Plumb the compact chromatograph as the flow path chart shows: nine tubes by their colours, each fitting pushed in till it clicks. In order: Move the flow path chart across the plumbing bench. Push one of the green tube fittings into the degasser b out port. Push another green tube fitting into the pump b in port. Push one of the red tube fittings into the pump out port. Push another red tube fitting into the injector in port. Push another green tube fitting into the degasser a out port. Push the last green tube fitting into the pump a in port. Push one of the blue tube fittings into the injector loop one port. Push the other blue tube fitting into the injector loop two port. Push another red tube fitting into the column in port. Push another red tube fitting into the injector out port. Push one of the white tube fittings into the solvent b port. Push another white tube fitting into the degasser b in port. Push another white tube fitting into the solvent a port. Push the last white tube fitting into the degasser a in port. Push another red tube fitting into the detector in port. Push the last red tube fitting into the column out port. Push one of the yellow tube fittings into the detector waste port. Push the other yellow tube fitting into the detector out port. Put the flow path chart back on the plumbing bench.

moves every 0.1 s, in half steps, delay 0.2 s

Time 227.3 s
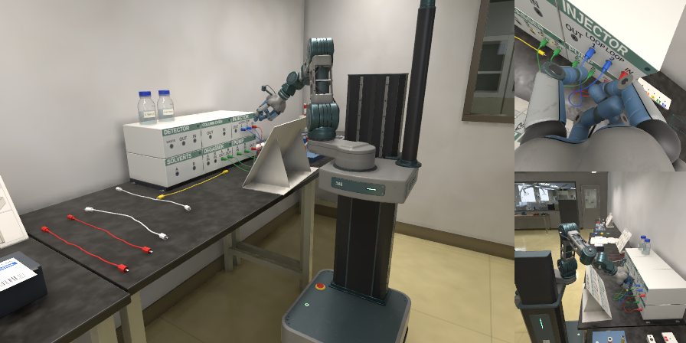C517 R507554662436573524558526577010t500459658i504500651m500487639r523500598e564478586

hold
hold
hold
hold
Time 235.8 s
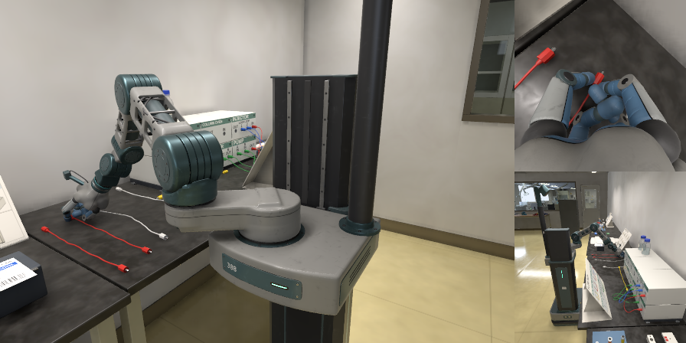C517 R348611498432571519551526582000t500474660i505500651m500488639r523500598e427511455

R504450495500500500500
R509416488501500502500
R523404483
R529398478500502500500
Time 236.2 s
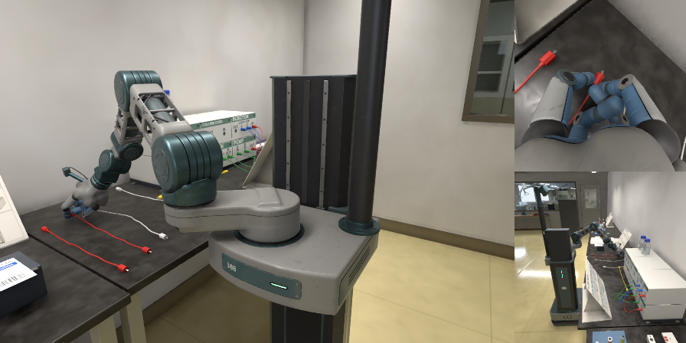C517 R349604498432571520551526582000t500474660i505500652m500488639r523500598e430504451

R534396475
R535392472
R536392474499500498500
R536392474499502498500
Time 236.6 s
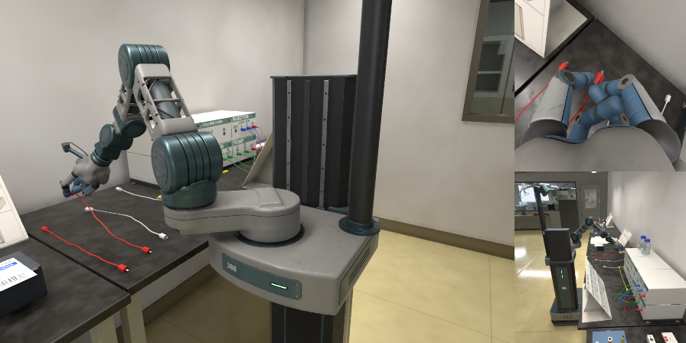C517 R355583493432571521552526581000t500474660i505500652m500488639r523500598e439490439

R536392474
R534392475
R531392477
R530390479499502498500
